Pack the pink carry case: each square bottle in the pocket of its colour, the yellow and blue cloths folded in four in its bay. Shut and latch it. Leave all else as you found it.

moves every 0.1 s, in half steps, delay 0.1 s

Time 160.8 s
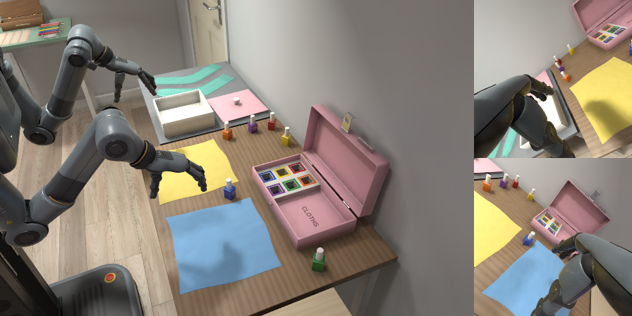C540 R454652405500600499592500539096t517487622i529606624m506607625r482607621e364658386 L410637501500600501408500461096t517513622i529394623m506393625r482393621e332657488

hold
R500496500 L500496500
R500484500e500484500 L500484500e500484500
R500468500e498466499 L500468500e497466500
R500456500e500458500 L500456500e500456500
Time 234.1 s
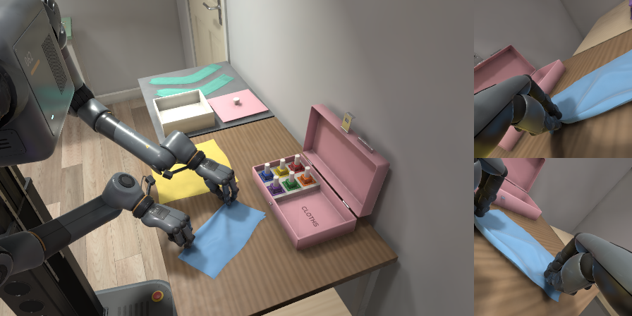C540 R457690392531594485585466459000t515543622i524548624m506548623r486543556e379628335 L483690429531594485415534541000t514463625i524450625m506449625r486457556e371628481

Rt504517493i499493496m500494497r500500501
Rt504515494i500494497m500495498r500500502
Rt505519491i499492495m500493496r500500501 L500500500
Rt504516493i499492496m500494497r500501498
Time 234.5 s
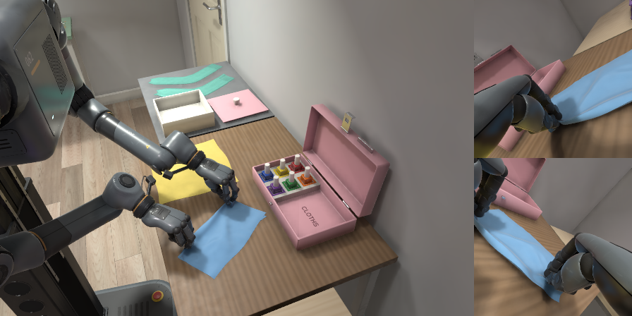C540 R458690392530594485585466459000t515543622i524550624m506549623r486543557e379628335 L483690429531594485415534541000t511459624i523453624m506449625r486457557e371628481

Rt503508496i500496498m500498499
Rt502504497i500499499m500501500r500500499 Lt509471486i499512494m500513492r500500501
R497500500t501491500i501511502m500512502r500498504 L499500502t506492496i501494501m500497498r500501504
R495500503t500476502i502525503m500520503r500498507 L496498502t503512500i502478502m500479502r500500507
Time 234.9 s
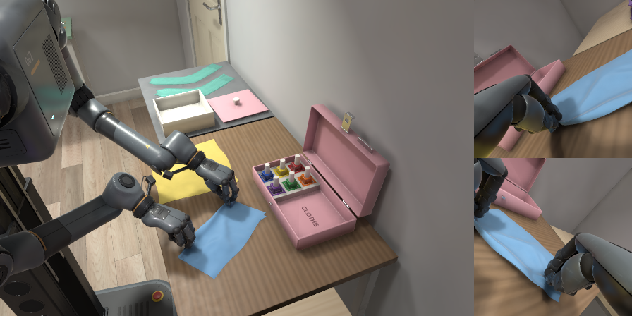C540 R458690392530594485585466459000t516543622i524551624m506550623r486543556e379628335 L483690429530594485415534541000t512459624i524452624m506449625r486458557e371628481

R493498505t500472502i502522502m500523503r500498509 L495498503t505523500i502474501m500477500r500502509
R493494505t500480501i501515500m500519501r500498507 L492494506t505528501i502477500m500479500
R491488508502500501500i501507498m500511499r500499505 L489488507502500501500t502517500m500490499
R493478505505500510500m500504499 L493478505505500510500t501506500m500497500
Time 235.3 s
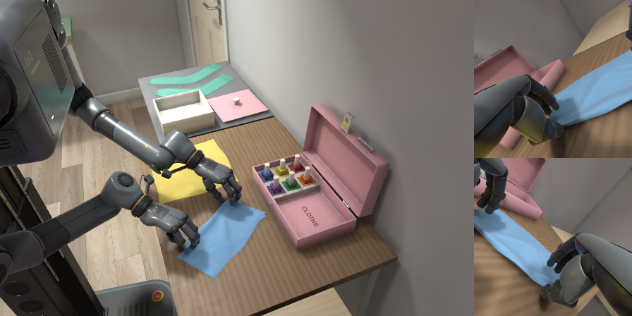C540 R456689393530594485585466459039t516518623i526574627m506573626r487540564e378628336 L482689430530594485415534541033t516477624i526428625m506427625r487459566e370627482

R503462497509498521500i500502499 L503462500509500521500i500499500
R523464485513480522500t500501500 L498462499506488524500t500499500
R546482474516452512500i500499500 L479478503496466520500e468510467
R561494468519432503500 L465494501487450515500
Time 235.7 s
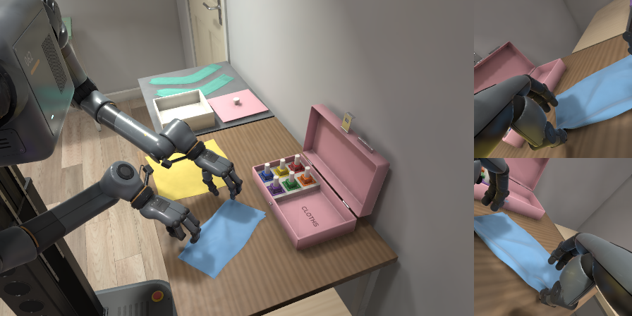C540 R459683392519598496592481467045t516516623i526577625m506577625r487540567e377625326 L480683431518598490409520535043t517483624i526424625m506424625r487460567e370626484

R569500472520424504500m500499499e578462372 L460502495484446510500
R573502486520422507500e607454384 L462506483484444507500
R574502500519424508500e633446403 L467508474484444507500e445498395
R569502512518426510500e656436426 L475508465483444504500e467494424
